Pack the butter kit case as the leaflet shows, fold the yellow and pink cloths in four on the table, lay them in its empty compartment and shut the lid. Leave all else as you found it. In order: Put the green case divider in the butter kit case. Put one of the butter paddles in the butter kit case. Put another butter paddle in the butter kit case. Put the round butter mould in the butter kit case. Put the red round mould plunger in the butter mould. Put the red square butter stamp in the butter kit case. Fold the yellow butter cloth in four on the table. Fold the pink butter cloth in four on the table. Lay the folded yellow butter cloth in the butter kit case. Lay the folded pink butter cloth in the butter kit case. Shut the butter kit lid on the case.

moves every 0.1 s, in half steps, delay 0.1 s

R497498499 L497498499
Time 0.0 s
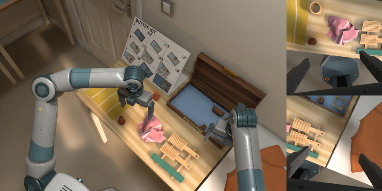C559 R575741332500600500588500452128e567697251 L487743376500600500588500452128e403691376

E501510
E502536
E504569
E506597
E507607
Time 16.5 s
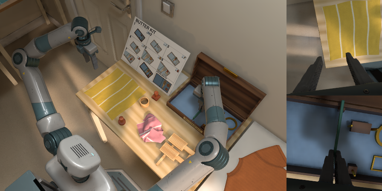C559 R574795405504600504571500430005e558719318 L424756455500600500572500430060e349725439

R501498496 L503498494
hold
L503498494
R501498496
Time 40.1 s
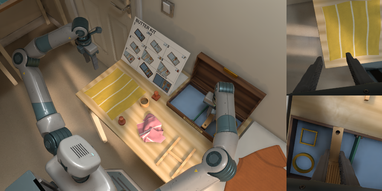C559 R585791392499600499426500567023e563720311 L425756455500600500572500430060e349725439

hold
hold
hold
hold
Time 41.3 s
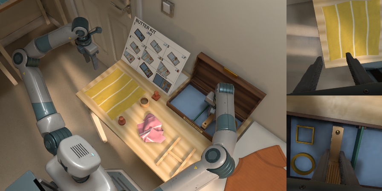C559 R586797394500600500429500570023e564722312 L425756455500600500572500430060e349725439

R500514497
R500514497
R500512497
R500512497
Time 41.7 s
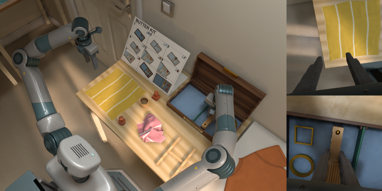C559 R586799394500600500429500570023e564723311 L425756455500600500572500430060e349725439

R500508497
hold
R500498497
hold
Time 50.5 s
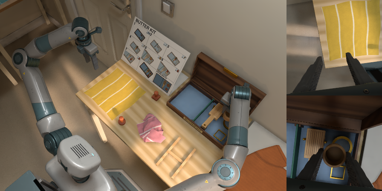C559 R610788391511599512572501430055e574738303 L425756455500600500572500430060e349725439

R516572493
R501542499
hold
hold
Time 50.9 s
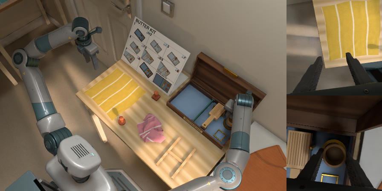C559 R614800390512598512572500430055e576742301 L425756455500600500572500430060e349725439

hold
R500498497
hold
R500500497
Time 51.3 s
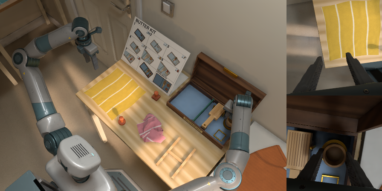C559 R614800390512598512571500430055e576742301 L425756455500600500572500430060e349725439

R500502497
R500506497499500501500
R500510497
R497512497
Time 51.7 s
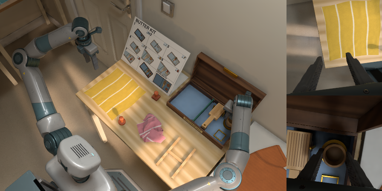C559 R614801390512599512571500430055e576743302 L425756455500600500572500430060e349725439

R497514497
R499514496
R500514497
hold
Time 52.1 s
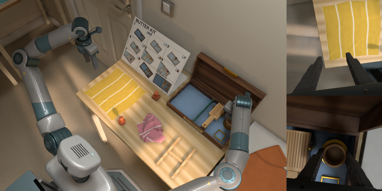C559 R614804389512599512571500430055e577744302 L425756455500600500572500430060e349725439

hold
R500498497
hold
hold
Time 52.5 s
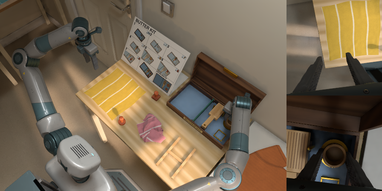C559 R614804389512599512571500430055e577744301 L425756455500600500572500430060e349725439

hold
hold
hold
R499498499500500500510
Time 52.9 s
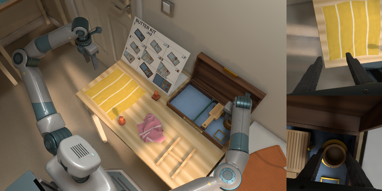C559 R614804389511599512571500430055e577744301 L425756455500600500572500430060e349725439

R499498499500500500507
hold
hold
R500494497
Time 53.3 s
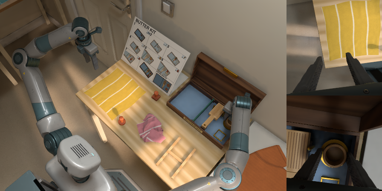C559 R614804390511599512571500430062e577744302 L425756455500600500572500430060e349725439

R500474497
R494450497
R476422499
R446412500
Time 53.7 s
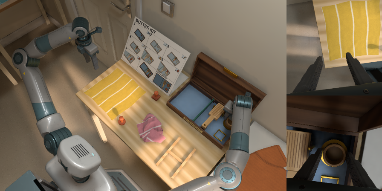C559 R613800389512599512571500430062e576741302 L425756455500600500572500430060e349725439

R404430503
R370458503
R347484503500500500500
R340494502e494474489
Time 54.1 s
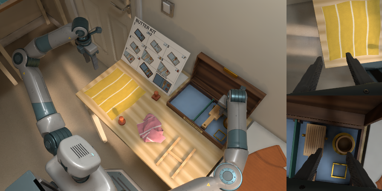C559 R598789390512599512571500430062e575735298 L424756455500600500572500430060e349725439

R336496503
R336498503
R336498503
R337498504500500503500
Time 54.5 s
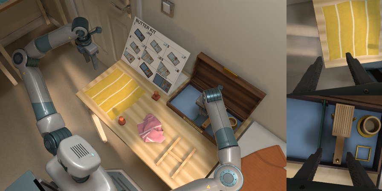C559 R571788391513598512571499430062e573730299 L425756455500600500572500430060e349725439

R337498504e472470542
R337496504
R337496504
R337498504
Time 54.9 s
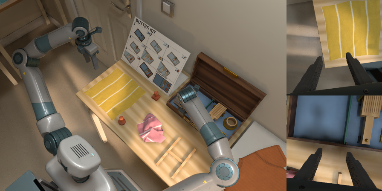C559 R544788392513598512571500430062e568724306 L425756455500600500572500430060e349725439

R337498504
R337498504e441464574
R339496503
R337494502
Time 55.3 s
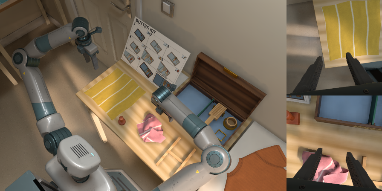C559 R517788393512598512571500430062e558718318 L425756455500600500572500430060e350725439

R337496502
R339496503501500501500
R340498504e403468578
R342498503e397470575
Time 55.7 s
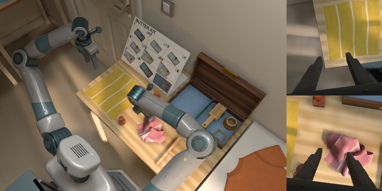C559 R490787393513598512571500430062e543712331 L425756455500600500572500430060e350725439

R350506503e397478572
R368514502e408490564
R409528500
R449536500
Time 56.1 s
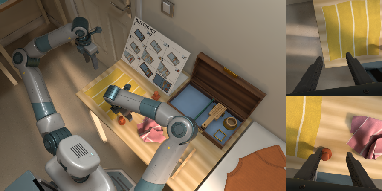C559 R466789394513598512571500430062e527709342 L424756455500600500572500430060e350725439

R480528497
R494516497
hold
hold
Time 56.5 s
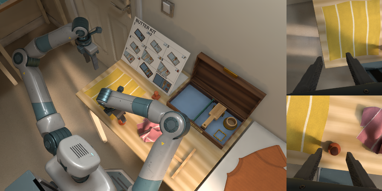C559 R462793394512598513571500430062e525711344 L425756455500600500572500430060e350725439

hold
R500500497500500500481
R504516499
R506534500
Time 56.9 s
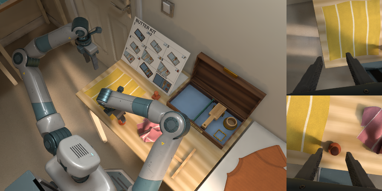C559 R461793394512598513571500430043e526711344 L425756455500600500572500430060e350725439

R507544501
R504544501
R503530500
R501514499
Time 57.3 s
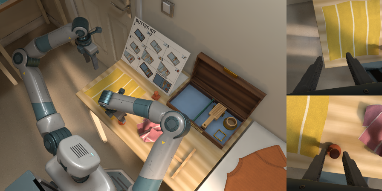C559 R462801395512598512571500430043e526715346 L425756455500600500572500430060e350725439

hold
hold
R500498497500500500460
R500498497500500500460
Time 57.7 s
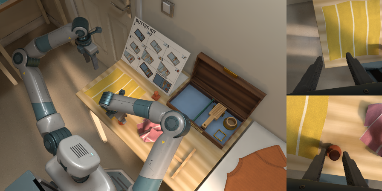C559 R463802395512598512571500430043e527715346 L425756455500600500572500430060e350725439

R500498497500500500466
hold
hold
hold
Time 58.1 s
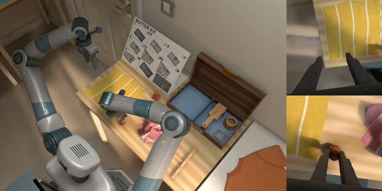C559 R463802395512598512571500430024e527715346 L425756455500600500572500430060e350725439

R500494497
R500476497
R501448499
R507410499e500460472
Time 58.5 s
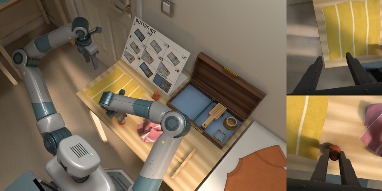C559 R463800395512599512571500430024e527714345 L425756455500600500572500430060e350725439

R521386499e507452459
R562396494e538464445
R607426491e571488435
R646460490e597512428
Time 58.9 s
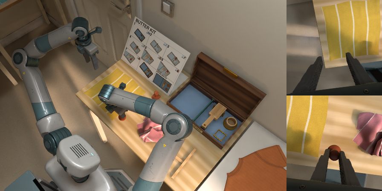C559 R468783395512598513571500430024e532707337 L424756455500600500572500430060e350725439

R663484490e605526426
R665494490e600534425
R665498490e592536425
R665498490e583538425
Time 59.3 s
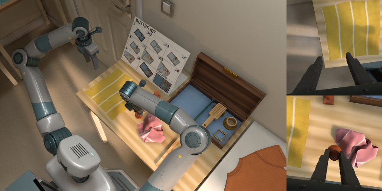C559 R494780394511599512571501430024e549712324 L425756455500600500572500430060e350725439

R667498488e578540425
R667498489e569540428
R667500489e562540432
R665498490e554538438
